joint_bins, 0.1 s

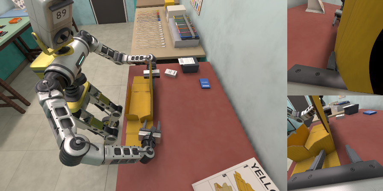R joints 78 55 -115 69 1 62 -120, 491 -225 35, 12 93 -34, 99 -13 1, 65. L joints 34 21 -28 84 -93 76 -66, 491 29 56, 3 -88 -47, -100 -1 -4, 3. Torso joints 380. Base. Camera 504 -599 731, -8 64 -77, 100 4 -7

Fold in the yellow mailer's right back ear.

128 118 129 121 125 134 129 150 128 128 128 128 128 128 128 0 128 128 128 128
